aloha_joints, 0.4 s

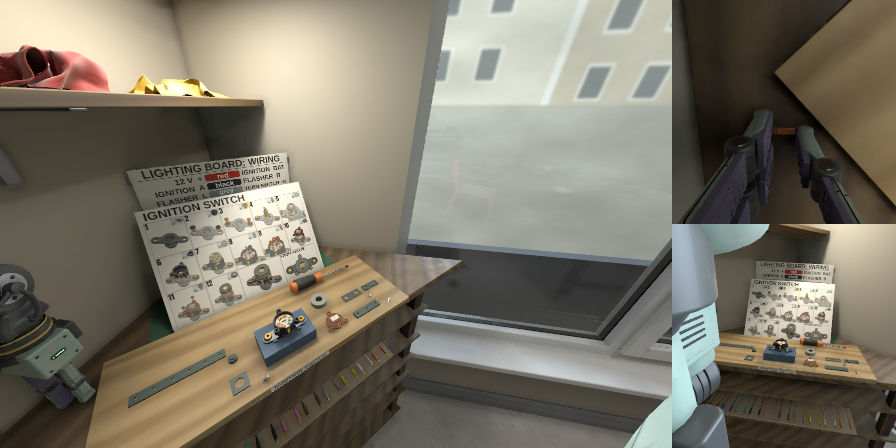R joints -81 98 79 98 -100 -99 18, 661 266 20, 0 0 -100, -60 -80 0, 17. Torso joints 586. Base. Camera 236 -44 484, 77 -43 -47, -48 -87 0
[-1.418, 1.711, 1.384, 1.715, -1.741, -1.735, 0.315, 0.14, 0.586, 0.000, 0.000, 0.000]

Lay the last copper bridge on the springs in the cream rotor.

[-1.412, 1.798, 1.349, 1.683, -1.829, -1.761, 0.340, 0.14, 0.587, 0.000, 0.000, 0.000]
